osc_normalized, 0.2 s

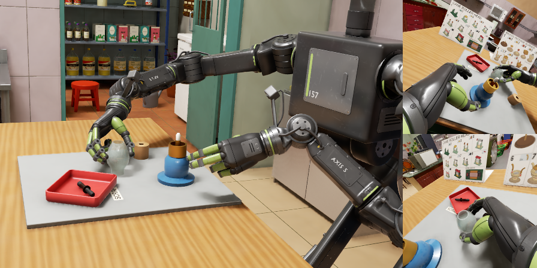R 590 -191 57, -7 76 -65, 100 9 -1, 57, tips 15 10 124, 24 82 125, 6 83 125, -10 40 66, -21 39 60. L 447 -19 90, 29 -82 -49, -95 -33 -1, 71, tips 15 -4 124, 23 -90 126, 6 -90 126, -10 -40 66, -21 -39 60. Base. Camera 1033 852 459, -52 -80 -29, -85 53 7

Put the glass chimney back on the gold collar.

[0.000, -0.005, -0.002, 0.000, 0.000, 0.000, -0.03, 0.000, 0.009, 0.000, 0.000, -0.018, 0.000, 0.000, -0.016, 0.000, 0.000, 0.000, 0.000, 0.000, 0.000, 0.000, 0.000, 0.000, 0.000, 0.000, 0.000, 0.000, -0.47, 0.000, 0.000, 0.000, 0.000, 0.000, 0.000, 0.000, 0.000, 0.000, 0.000, 0.000, 0.000, 0.000, 0.000, 0.000, 0.000, 0.000, 0.000]
